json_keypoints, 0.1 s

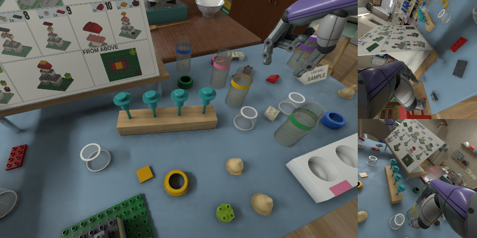R 472 -200 968, 0 0 -100, 65 76 0, 26, tips 15 18 125, 15 75 126, 6 44 74, -10 40 66. L 469 586 908, 40 23 -89, -48 88 1, 29, tips 15 -16 124, 15 -77 125, 6 -44 75, -10 -40 66. Base. Head 0 52. Camera 202 0 1143, 61 0 -79, 0 -100 0
{"right": {"points": [472.0, -200.1, 1087.7, 457.0, -217.5, 967.6, 487.2, -182.4, 967.7], "thumb": [15.0, 18.2, 124.5], "index": [14.9, 75.4, 125.5], "middle": [6.4, 43.6, 73.8], "ring": [-9.9, 40.3, 66.0]}, "left": {"points": [421.6, 558.7, 1015.0, 457.3, 607.1, 908.3, 480.8, 564.3, 907.9], "thumb": [15.2, -16.5, 124.1], "index": [14.8, -77.0, 125.1], "middle": [6.2, -43.6, 74.6], "ring": [-10.0, -40.4, 66.4]}, "base": [0.0, 0.0, 0.000], "head": [0.001, 0.909]}

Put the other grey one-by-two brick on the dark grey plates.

{"right": {"points": [471.9, -200.2, 1087.4, 456.8, -217.7, 967.4, 487.3, -182.3, 967.5], "thumb": [14.9, 18.0, 124.5], "index": [15.0, 74.6, 125.5], "middle": [6.4, 44.0, 73.6], "ring": [-9.9, 40.4, 65.8]}, "left": {"points": [425.1, 561.3, 1011.4, 461.3, 609.7, 904.9, 484.7, 566.8, 904.5], "thumb": [14.9, -16.8, 124.1], "index": [14.7, -77.0, 125.0], "middle": [6.2, -43.7, 74.1], "ring": [-10.0, -40.8, 65.6]}, "base": [-0.2, 0.0, 0.000], "head": [-0.001, 0.906]}
